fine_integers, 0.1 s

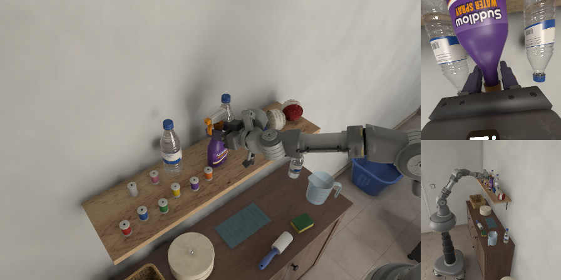R 740 248 1474, 94 17 -29, -17 98 0, 42. Camera 170 714 2111, 58 -45 -68, -62 -79 0
73994,24816,147449,-1632,18630,1221,4184

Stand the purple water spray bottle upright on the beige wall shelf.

73694,24714,147403,-1624,18650,1221,4184
